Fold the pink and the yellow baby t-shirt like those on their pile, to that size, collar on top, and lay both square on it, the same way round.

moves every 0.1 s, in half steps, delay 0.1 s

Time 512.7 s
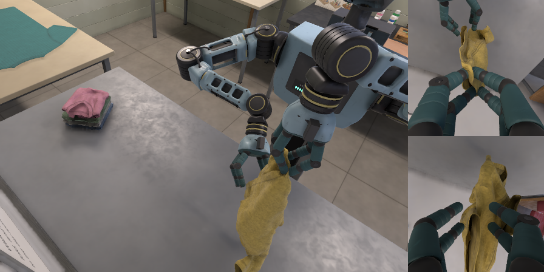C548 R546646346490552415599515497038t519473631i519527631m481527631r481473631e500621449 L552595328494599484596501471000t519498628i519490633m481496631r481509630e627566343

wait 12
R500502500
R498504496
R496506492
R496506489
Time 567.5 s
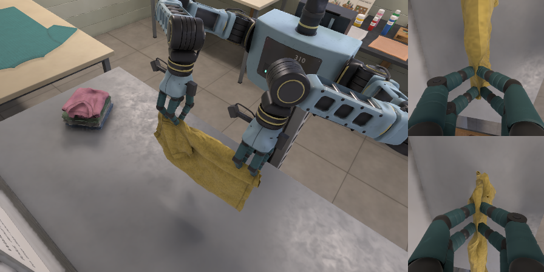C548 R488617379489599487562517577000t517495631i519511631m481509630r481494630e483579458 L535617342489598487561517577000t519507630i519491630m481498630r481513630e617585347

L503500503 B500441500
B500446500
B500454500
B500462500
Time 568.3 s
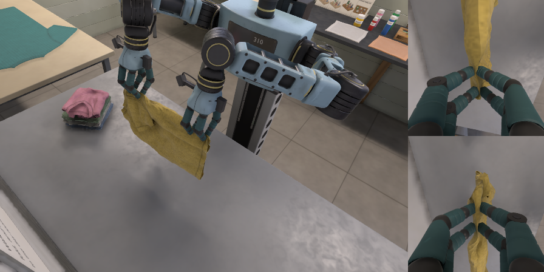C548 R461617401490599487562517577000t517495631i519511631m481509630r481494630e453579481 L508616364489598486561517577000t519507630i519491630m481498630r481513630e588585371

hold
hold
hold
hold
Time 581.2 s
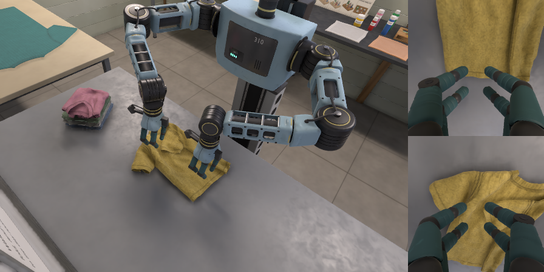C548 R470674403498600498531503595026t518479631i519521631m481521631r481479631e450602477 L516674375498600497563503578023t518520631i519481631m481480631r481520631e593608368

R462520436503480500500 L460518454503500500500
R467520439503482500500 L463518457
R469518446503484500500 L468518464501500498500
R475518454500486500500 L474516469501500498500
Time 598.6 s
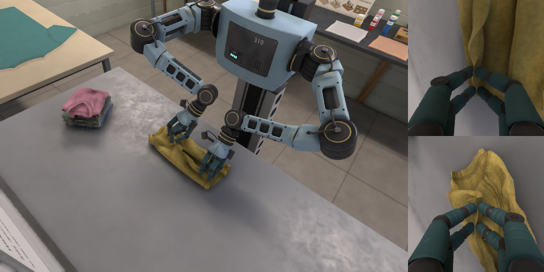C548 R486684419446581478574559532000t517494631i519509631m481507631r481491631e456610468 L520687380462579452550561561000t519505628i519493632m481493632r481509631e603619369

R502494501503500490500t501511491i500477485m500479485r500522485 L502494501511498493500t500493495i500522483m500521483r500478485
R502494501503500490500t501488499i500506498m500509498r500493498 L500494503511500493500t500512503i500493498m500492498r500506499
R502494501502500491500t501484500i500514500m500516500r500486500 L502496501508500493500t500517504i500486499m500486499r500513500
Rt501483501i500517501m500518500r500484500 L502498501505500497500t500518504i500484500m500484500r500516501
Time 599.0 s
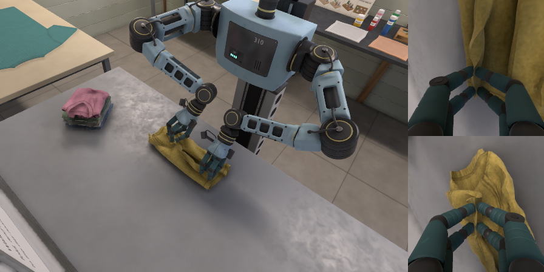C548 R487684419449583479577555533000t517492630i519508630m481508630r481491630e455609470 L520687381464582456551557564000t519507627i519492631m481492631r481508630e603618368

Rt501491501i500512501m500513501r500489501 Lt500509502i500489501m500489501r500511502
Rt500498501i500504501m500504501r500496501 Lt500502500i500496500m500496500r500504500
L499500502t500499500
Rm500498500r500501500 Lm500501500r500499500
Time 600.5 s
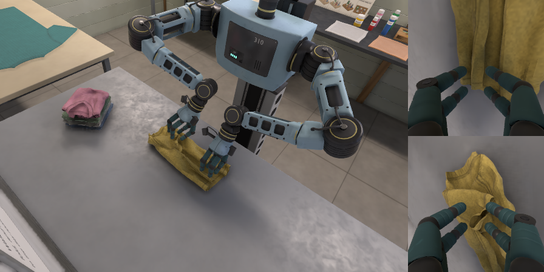C548 R490681421455587481580549534029t518478631i519522631m481522631r481478631e454609471 L523684383469587462555549567027t519522631i519479631m481479631r481521631e604616368

R510466510507490482500 L508466512516500487500e501472496
R508460512509486479500 L507458511518500484500e498470496
R507458511510484478500 L508456509518500484500e501468496
R505458509510484478500 L507456508518500484500e497474497
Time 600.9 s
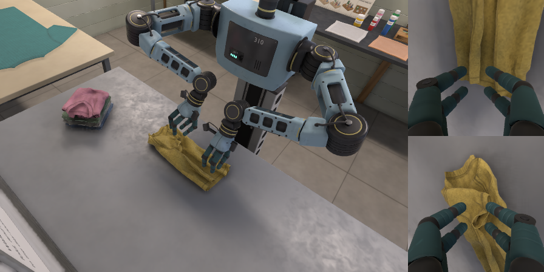C548 R492676423464592483583540539029t518478631i519522631m481522631r481478631e452605475 L524680385474591469558540571027t519522631i519479631m481479631r481521631e604612368

R505464507510484482500 L505464507516500487500e500478497
R503472505506488487500 L503472505512500492500
L502482504508500493500
hold
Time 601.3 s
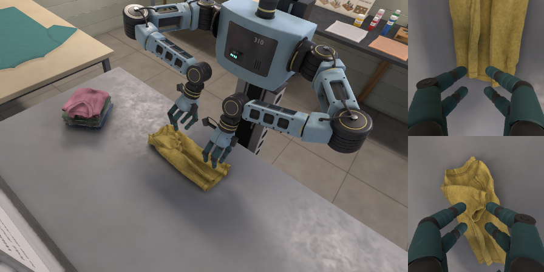C548 R493670424475596485583529548029t518478631i519522631m481522631r481478631e449602480 L525674387481595477560530574027t519522631i519479631m481479631r481521631e604609367

R500498503501498498500
L502500501
hold
hold
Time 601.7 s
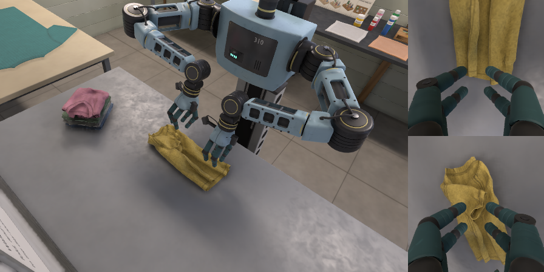C548 R493669424477596486582527550029t518478631i519522631m481522631r481478631e449602481 L525672387483596479561527574027t519522631i519479631m481479631r481521631e603608367

R503502500500498500500t500497500i500503500m500503500r500497500 L506500499
R505502497503494500500 L510500498
R509502492503486500500 L518496494501498498500
R513502487506478499500 L528494491
R517500483506472499500 L537490489504496498500
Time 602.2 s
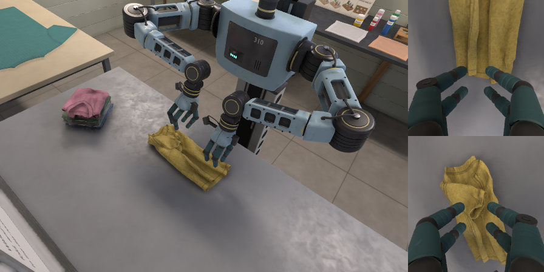C548 R493669424477596486581527552034t518475631i519525631m481524631r481475631e449602480 L526672386483596479561527575027t519522631i519479631m481479631r481521631e605608367

R520500478507464498500 L545488485505496497500
R524500473508458499500 L552484480505496497500
R527500470508454499500 L558482480507496495500
R528500469508450499500 L562480478507496495500
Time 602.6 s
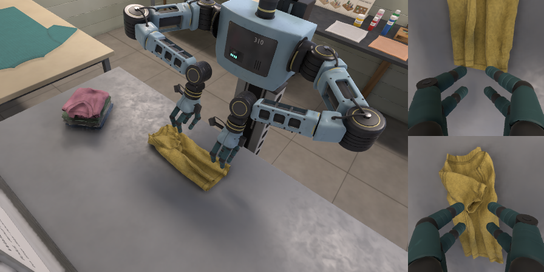C548 R496669420480597486571524566034t518475631i519525631m481525631r481475631e450602477 L532670384484597481560525576027t519522631i519479631m481479631r481521631e612607368

R528500466510448498500 L565480478507494495500
R529502464510446498500 L567480477507494495500
R530502463510444498500 L567482477507494495500
R532502464510444498500 L567482477507494495500
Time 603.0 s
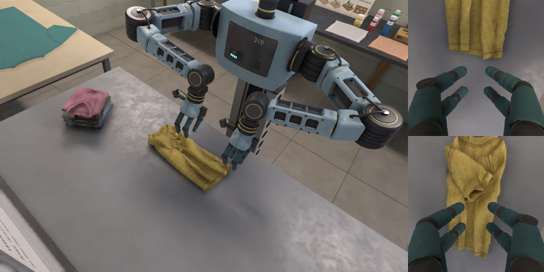C548 R500669415485598487551520583034t518475631i519525631m481525631r481475631e453602473 L542667381487598484558521579027t519522631i519479631m481479631r481521631e622605370

R531500466510446498500 L563484479507494495500
R529500467510450498500 L559486481507494495500
R528500469508452499500 L554488484507494495500
R527502470507456498500 L549490488507494495500
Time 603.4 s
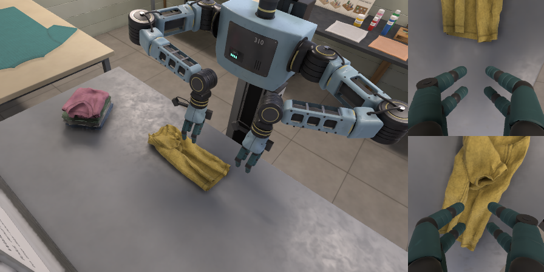C548 R505669410489599489526514596034t518475631i519525631m481525631r481475631e456602468 L552664377489599487556517581027t519522631i519479631m481479631r481521631e633604374

R524504470506458499500 L544490490
R526506472506458499500 L544492490504494495500
R527506470506456499500 L544492490504494495500
R528508469506456499500 L546492491504492495500
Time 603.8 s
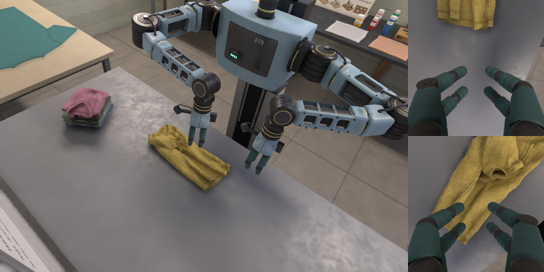C548 R509669405492599491503510599034t518475631i519525631m481525631r481475631e460603464 L559662375491599490554513583027t519522631i519479631m481479631r481521631e640604378

R529510467506454499500 L545492493505492497500
R529512467506454499500 L545492493507492495500
R529512467504454498500 L545494493507492495500
R529514467505454497500 L545494493507492495500
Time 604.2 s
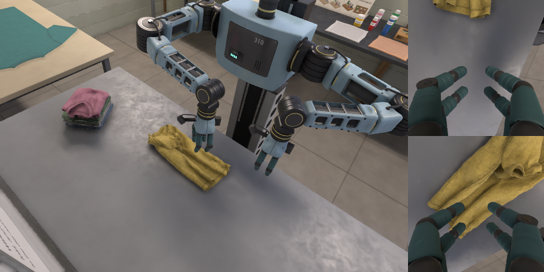C548 R513671400495600493480506598034t518475631i519525631m481525631r481475631e465604459 L566661374494599492551510585027t519522631i519479631m481479631r481521631e646604382

R529514467505454497500 L543494494505492497500
R529516467505456497500 L542494496504492495500
R528514466504456498500 L541494494504492495500
R528516469504458498500 L539494496504492495500
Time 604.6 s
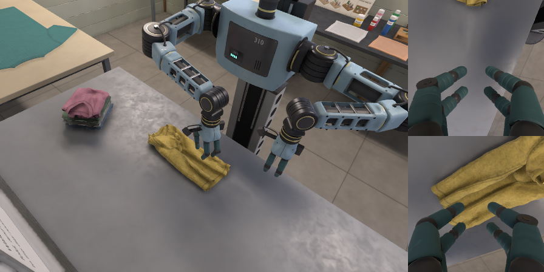C548 R518673395498600495457503590034t518475631i519525631m481525631r481475631e470606455 L573660373496600495548506588027t519522631i519479631m481479631r481521631e650603386

R527516470503460500500 L538494495505492497500
R524516473503464500500 L535496498
R523514475503466500500 L534496496503494497500
R520512478503468500500 L530496498503494497500
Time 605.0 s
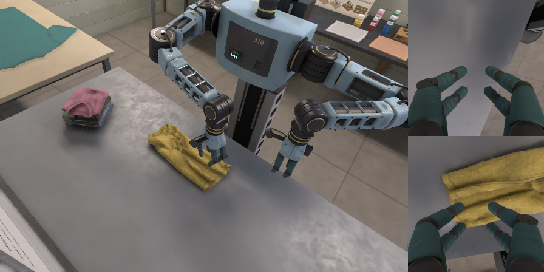C548 R522675390499600498439501579034t518475631i519525631m481525631r481475631e476608451 L578659372498600497544503590027t519522631i519479631m481479631r481521631e654603390

R519512480503472500500 L525496497503494497500
R517510483503476500500 L521498499
R514510486501480498500 L517498498501496498500
R510508490501486498500 L513500500
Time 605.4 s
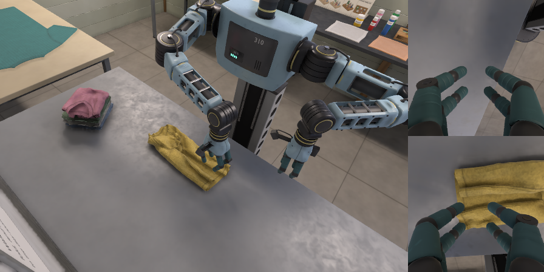C548 R525677386499600500427500569034t518475631i519525631m481525631r481475631e481609448 L583658371499600499542501591027t519522631i519479631m481479631r481521631e657603393

R505506494500490500500 L510500500501498498500
hold
hold
hold
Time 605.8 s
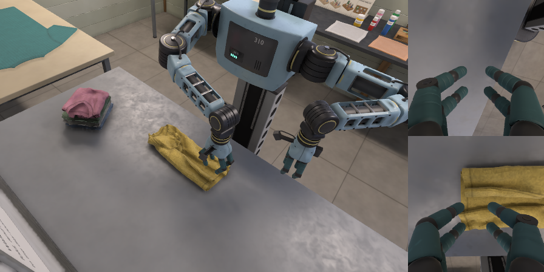C548 R526678385500600500423500563034t518475631i519525631m481525631r481475631e484610447 L585658371500600499541501591027t519522631i519479631m481479631r481521631e658603394

hold
hold
hold
L499500504
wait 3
R500506503
R499512502
R499522502
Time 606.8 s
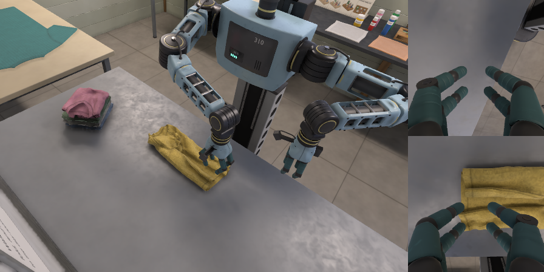C548 R526678384500600500422500563034t518475631i519525631m481525631r481475631e484610447 L585658371500600500541500591027t519522631i519479631m481479631r481521631e658603394

R497530503
R497538503
R497542503
R497544503
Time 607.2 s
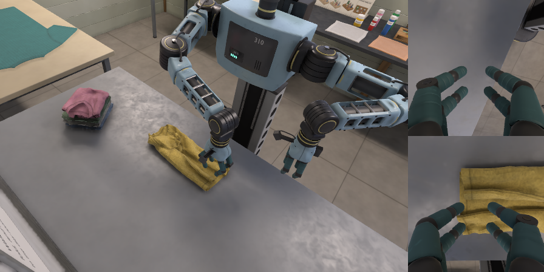C548 R526681385500600500422500563034t518475631i519525631m481525631r481475631e485612447 L585658371500600500541500591027t519522631i519479631m481479631r481521631e658603394

R496542505
R497534503498498499500
R497526503
hold
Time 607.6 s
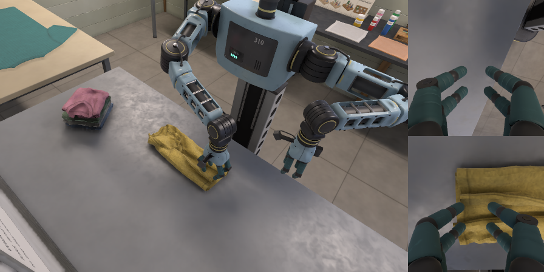C548 R526688385500600500422500563034t518475631i519525631m481525631r481475631e485615447 L585658371500600500541500591027t519522631i519479631m481479631r481521631e658603394

R499510502500500500500
R499504502
hold
hold
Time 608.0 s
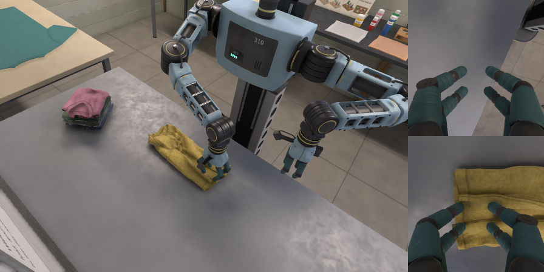C548 R525690385500600500422500563034t518475631i519525631m481525631r481475631e485616447 L585658371500600500541500591027t519522631i519479631m481479631r481521631e658603394

hold
R500502503
R500506503
hold
R500508503
R500508503
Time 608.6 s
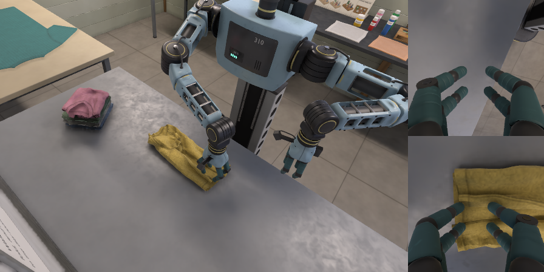C548 R525690385500600500422500563034t518475631i519525631m481525631r481475631e486616447 L585658371500600500541500591027t519522631i519479631m481479631r481521631e658603394

R499508502
R499508502
R499508502
R500510503
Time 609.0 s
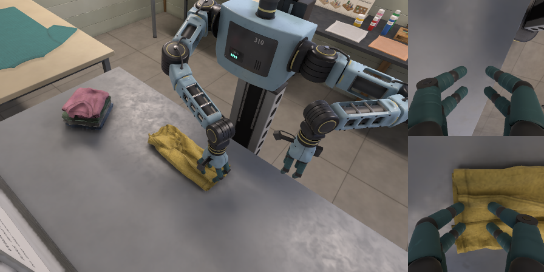C548 R525691385500600500422500563034t518475631i519525631m481525631r481475631e486617447 L585658371500600500541500591027t519522631i519479631m481479631r481521631e658603394

hold
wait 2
Rt500506500i500495500m500496501r500505500
Rm500496500
Ri500495500m500496500r500505500
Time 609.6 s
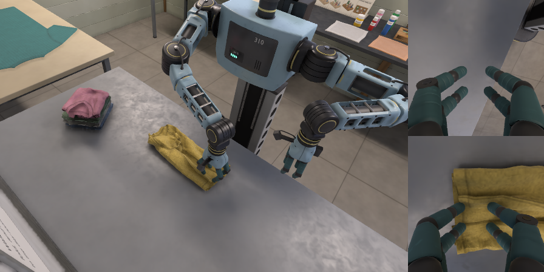C548 R525691385500600500422500563030t518478631i519524631m481524631r481477631e486617447 L585658371500600500541500591027t519522631i519479631m481479631r481521631e658603394

R500506500t500506500i500495500m500495500r500505500
Rt500506500i500495500r500505500
Rt500506500i500495500m500496500r500505500
R500506503t500506500i500495500m500496500r500505500
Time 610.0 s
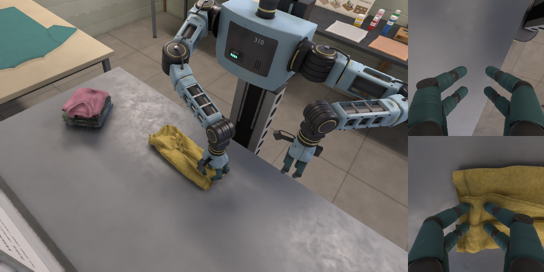C548 R525691385500600500422500563018t518485631i519519631m481519631r481482631e486617447 L585658371500600500541500591027t519522631i519479631m481479631r481521631e658603394

Rt500506500i500495500m500496500r500505500
Rt500506500i500495500m500496500r500505500
Rt500506500i500495500m500496500r500505500
Rt500506499i500494500m500496500r500505500
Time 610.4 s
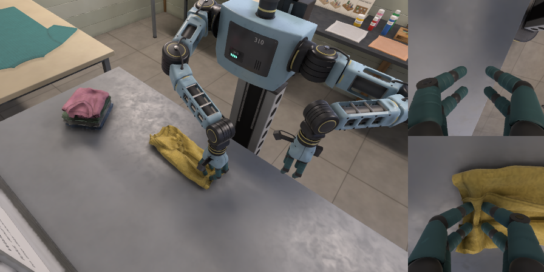C548 R525691385500600500422500563009t518490632i519515631m481516631r481487631e486617447 L585658371500600500541500591027t519522631i519479631m481479631r481521631e658603394

Rt500507499i500494500m500496500r500505500
R499506502t500507499i500499499m500501500r500505500
Rt500502499i500499499r500505500
Rr500506500
R499506502r500506499
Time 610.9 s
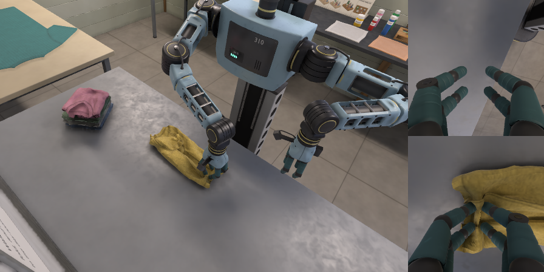C548 R526691385500600500422500563005t518494632i519515632m481515631r481492632e486617447 L585658371500600500541500591027t519522631i519479631m481479631r481521631e658603394

Rr500506499
Rt500510496i500486495m500488496r500513494
Rt500525484i500464477m500465479r500534474
Rt500535471i500451455m500451457r500545451
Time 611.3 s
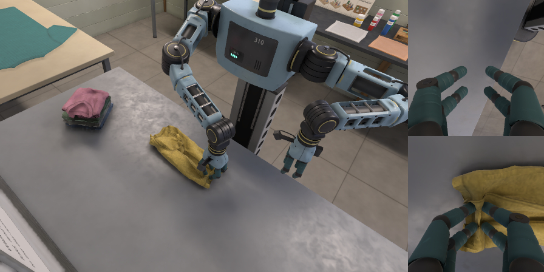C548 R526691385500600500422500563004t518494631i519515631m481516631r481496631e486617447 L585658371500600500541500591027t519522631i519479631m481479631r481521631e658603394

Rt500537466i500449447m500450449r500546442
R500506503r500546443
Rt501535468m500451450
hold
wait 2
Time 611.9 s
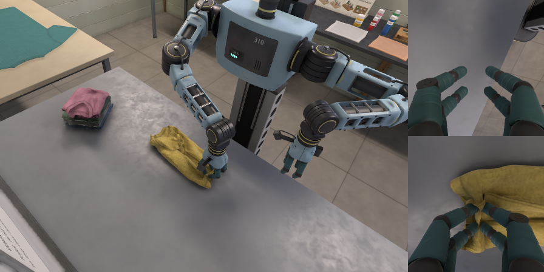C548 R526691385500600500422500563000t518497629i519514631m481513630r481497631e486617447 L585658371500600500541500591027t519522631i519479631m481479631r481521631e658603394

hold
hold
R500508503
Rt500535469
R500506503
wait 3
R499498502
R497494503
R496482505
R495472506500500497500
R495464506
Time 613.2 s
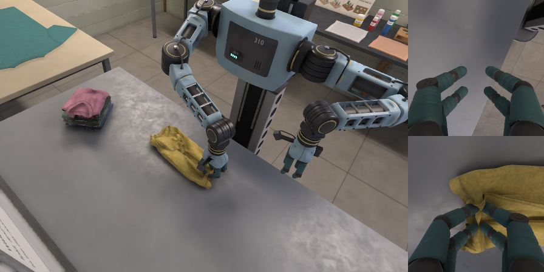C548 R525691385500600500422500563000t518497629i519514631m481513630r481497631e486616447 L585658371500600500541500591027t519522631i519479631m481479631r481521631e658603394

R494460508
R492458509500500500500
R491458511502500501500
R488458511503500503500
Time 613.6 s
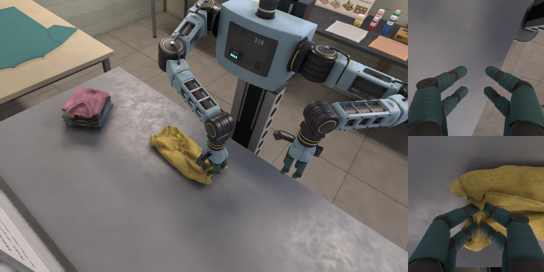C548 R525685386501600500422501563000t518497629i519514631m481513630r481497631e483613448 L585658371500600500541500591027t519522631i519479631m481479631r481521631e658603394

R486460514505502504500
R483458515503500505500
R481460518503500505500
R478460521
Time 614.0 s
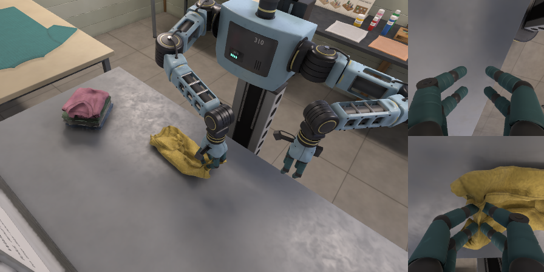C548 R523678387499600502422498563000t518497629i519514631m481513630r481497631e481610448 L585658371500600500541500591027t519522631i519479631m481479631r481521631e658603394

R477464522503500503500
R474466525
R471466526500500500500
R468468530497500495500
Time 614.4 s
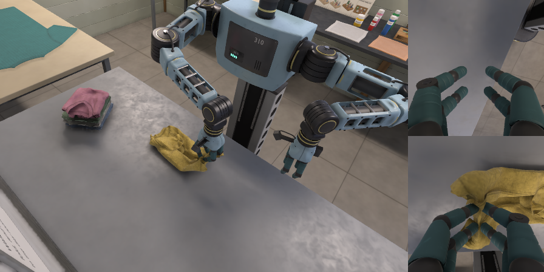C548 R519672390497600503422496563000t518497629i519514631m481513630r481497631e477606450 L585658371500600500541500591027t519522631i519479631m481479631r481521631e658603394

R462468534493500492500
R457470537493500489500
R456474539492500488500
R456480539490500487500
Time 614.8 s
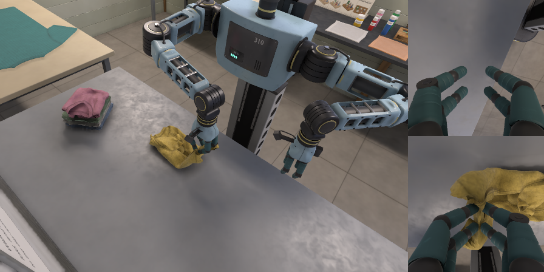C548 R514667394500600500422500563000t518497629i519514631m481513630r481497631e469604456 L585658371500600500541500591027t519522631i519479631m481479631r481521631e658603394

R457486540490500487500
R457492540490500487500
R457498540490500487500
R456502539489500486500
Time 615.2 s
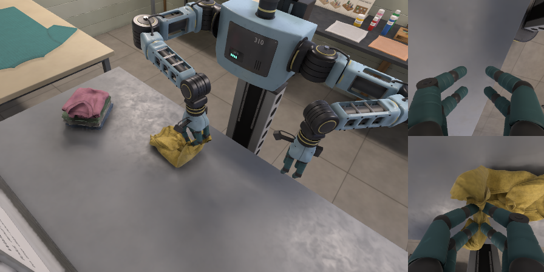C548 R507664400507600495423509563000t518497629i519514631m481513630r481497631e459603465 L585658371500600500541500591027t519522631i519479631m481479631r481521631e658603394

R456504539487500484500
R456506539487500484500
R457506540487500484500
R458508538487500484500
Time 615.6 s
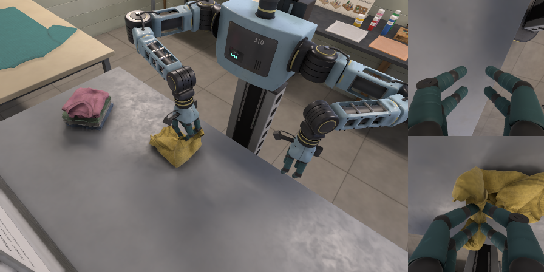C548 R500665405515598489424519562000t518497629i519514631m481513630r481497631e451605476 L584658371500600500541500591027t519522631i519479631m481479631r481521631e658603394

R460510537487500484500
R461512535489500486500
R464516535489500486500
R466520532489500486500
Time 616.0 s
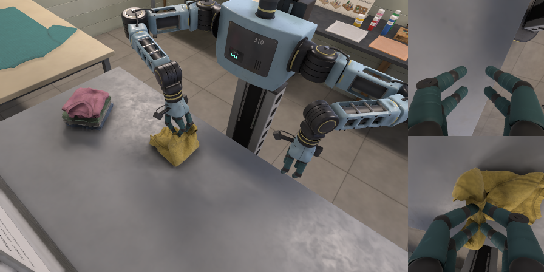C548 R494666410523596482426529560000t518497629i519514631m481513630r481497631e446608487 L584658371500600500541500591027t519522631i519479631m481479631r481521631e658603394

R468526530489500486500
R469530529489500486500
R469532529490502487500
R471532526490502487500
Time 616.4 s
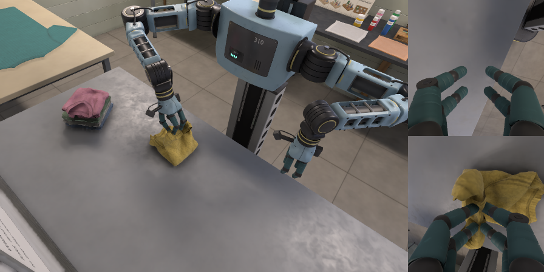C548 R489669414530593477428538558000t518497629i519514631m481513630r481497631e444611498 L584658371500600500541500591027t519522631i519479631m481479631r481521631e658603394

R475532524490500490500
R480532522490500490500
R481530520492500491500
R482530519492500491500
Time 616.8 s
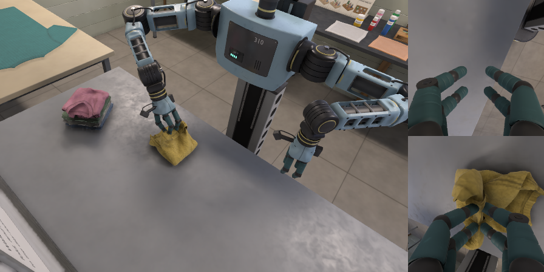C548 R485673418536589472431545556000t518497629i519514631m481513630r481497631e443614505 L584658371500600500541500591027t519522631i519479631m481479631r481521631e658603394

R483530517493500492500
R485530516493500492500
R487528513494500495500
R490524512494500495500
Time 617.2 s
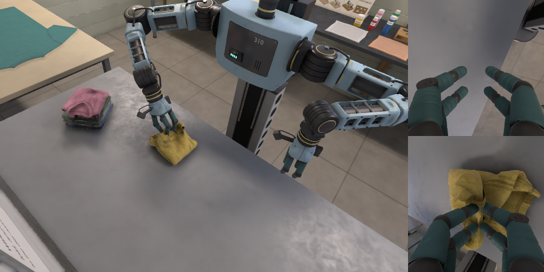C548 R483678420540586469433550555000t518497629i519514631m481513630r481497631e443616510 L584658371500600500541500591027t519522631i519479631m481479631r481521631e658603394

R492518509
hold
hold
hold
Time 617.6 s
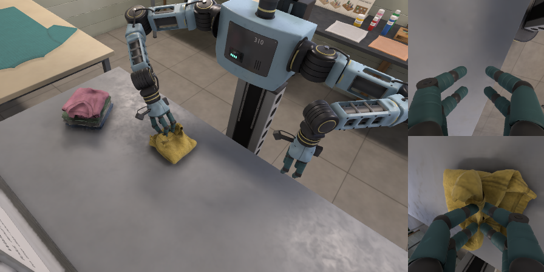C548 R481681421541585467434553553000t518497629i519514631m481513630r481497631e444617513 L584658371500600500541500591027t519522631i519479631m481479631r481521631e658603394

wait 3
R502500501503500503500t501530475i500453456m500455459r500542453
R500498503505500507500t501508492i500474483m500475485r500521482
R499496502511500512500t500480501i500506499m500507500r500484499
R499494502516500518500t500472502i500518500m500518501r500473500
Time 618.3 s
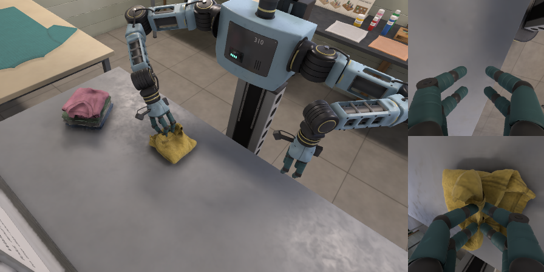C548 R481681422541585467434552554001t518497629i519513631m481513630r481496631e444617512 L584658371500600500541500591027t519522631i519479631m481479631r481521631e658603394

R499492502518500522500t500471502i500523501m500523502r500470500
R497492503520500524500t500484501i500517502m500517502r500480501e497478459
R499492504516500521500t500496501i500507501m500507501r500492501
R499494504515500517500t500502500m500501500r500500501
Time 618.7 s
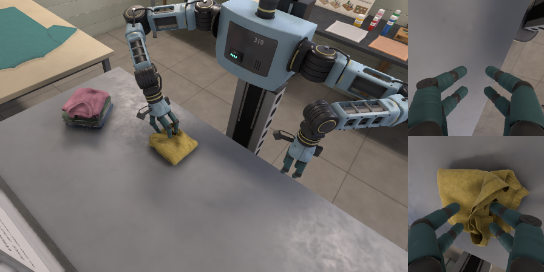C548 R481680422532591475429541558047t518467631i519530630m481531631r481469631e443615508 L584658371500600500541500591027t519522631i519479631m481479631r481521631e658603394

Ri500499500m500499500
R500500503505500507500
R500500500
hold
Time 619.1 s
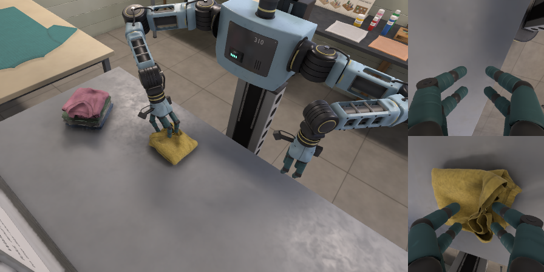C548 R480679422525595480427532560047t518469631i519532631m481532631r481469631e443613504 L584658371500600500541500591027t519522631i519479631m481479631r481521631e658603394

hold
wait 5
R503504503503500503500
R505506504505500507500
R506512505510500513500
